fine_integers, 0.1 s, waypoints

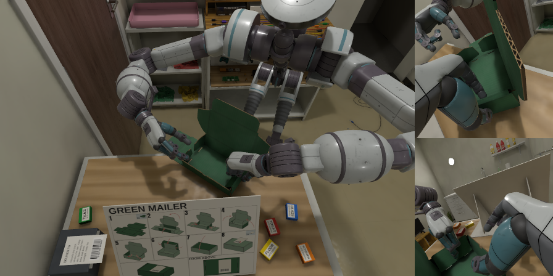R 691 -183 144, -19 83 -53, 89 37 26, 38, tips 22 18 153, 21 98 154, 9 54 93. L 666 15 55, -1 -1 -100, 2 100 -1, 10, tips 21 -37 152, 23 -80 154, 9 -55 82. Base. Camera 1091 73 818, -56 -24 -79, -40 91 1
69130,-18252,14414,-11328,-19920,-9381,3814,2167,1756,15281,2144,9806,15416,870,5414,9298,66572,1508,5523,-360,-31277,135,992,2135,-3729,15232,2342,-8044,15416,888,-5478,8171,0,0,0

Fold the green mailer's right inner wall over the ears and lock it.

67597,-22208,12414,-12630,-18261,-9601,3805,2182,1781,15281,2139,9811,15412,872,5427,9281,65738,921,5523,901,-31264,140,87,2319,-3832,15248,2319,-7910,15433,910,-5536,8083,14,-43,6
